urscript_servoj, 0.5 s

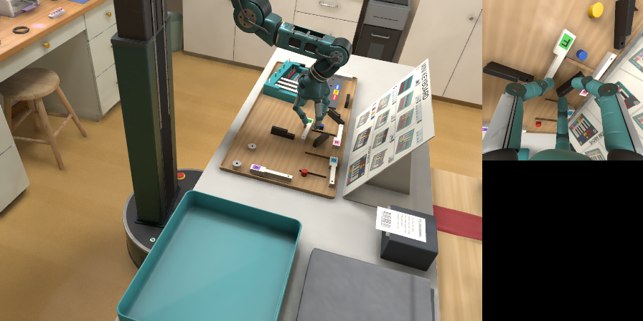R joints 11 19 67 1 -114 0, 450 -72 852, 19 -3 -98, 96 -20 19, 34, tips 0 -25 153, 22 13 152, -22 13 153. Torso joints 827. Base. Camera 353 -1153 1575, -8 75 -65, 98 17 7
servoj([0.1984, 0.3264, 1.1628, 0.0141, -1.9912, 0.0038])
rq_move(196)
set_thumb([0.000, -0.025, 0.153])
set_index([0.022, 0.013, 0.152])
set_middle([-0.022, 0.013, 0.153])
set_torso([0.827])
set_base([0.000, 0.000, 0.0000])

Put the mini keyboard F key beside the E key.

servoj([0.1928, 0.3177, 1.1569, 0.0065, -1.9901, 0.0057])
rq_move(195)
set_thumb([0.000, -0.025, 0.152])
set_index([0.023, 0.013, 0.152])
set_base([0.000, 0.000, 0.0003])
